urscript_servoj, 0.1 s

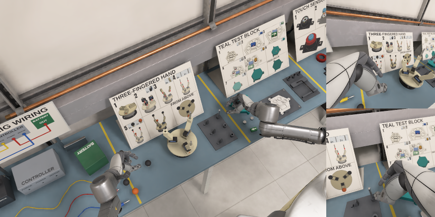R joints 8 36 -37 107 -7 -52 108, 617 -223 99, 40 52 -75, 79 -61 0, 10, tips 16 32 134, 16 69 135, 7 47 80, -11 43 71. L joints 63 75 -104 94 16 19 111, 621 298 197, -16 -62 -77, -97 25 0, 10, tips 15 -32 134, 16 -70 136, 7 -46 80, -11 -43 71. Torso joints 875. Camera 130 446 1407, 44 -27 -85, -59 -81 -5
servoj([0.1385, 0.6205, -0.6468, 1.8701, -0.1239, -0.9003, 1.8907]) # right
rq_move(230) # right
set_thumb([0.016, 0.032, 0.134]) # right
set_index([0.016, 0.069, 0.135]) # right
set_middle([0.007, 0.047, 0.080]) # right
set_ring([-0.011, 0.043, 0.071]) # right
servoj([1.0910, 1.3158, -1.8106, 1.6337, 0.2764, 0.3270, 1.9328]) # left
rq_move(231) # left
set_thumb([0.015, -0.032, 0.134]) # left
set_index([0.016, -0.070, 0.136]) # left
set_middle([0.007, -0.046, 0.080]) # left
set_ring([-0.011, -0.043, 0.071]) # left
set_torso([0.875])

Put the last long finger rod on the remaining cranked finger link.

servoj([0.1561, 0.6052, -0.6632, 1.8331, -0.1380, -0.8877, 1.9056]) # right
rq_move(231) # right
set_index([0.016, 0.070, 0.135]) # right
set_ring([-0.011, 0.044, 0.071]) # right
servoj([1.0920, 1.3153, -1.8117, 1.6324, 0.2764, 0.3280, 1.9337]) # left
rq_move(230) # left
set_thumb([0.016, -0.032, 0.134]) # left
set_index([0.016, -0.069, 0.136]) # left
set_middle([0.007, -0.047, 0.080]) # left
